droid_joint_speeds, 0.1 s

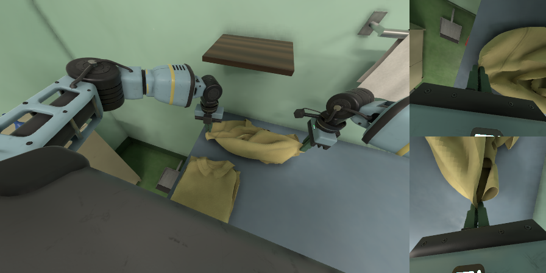R joints 115 35 -100 80 -88 80 -46, 586 -230 81, 0 0 -100, 100 1 0, 4. L joints 115 25 -106 77 94 -74 60, 579 154 44, -1 0 -100, 15 -99 0, 3. Torso joints 418. Base. Head 20 52. Camera 179 26 519, 58 21 -78, 35 -94 0

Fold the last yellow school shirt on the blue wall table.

[0.00, 0.03, 0.00, 0.02, 0.00, -0.01, -0.01, 1.00, 0.01, -0.02, 0.00, 0.01, -0.01, -0.01, 0.03, 0.96, 0.000, -0.005, -0.018, 0.00, 0.00, 0.00]
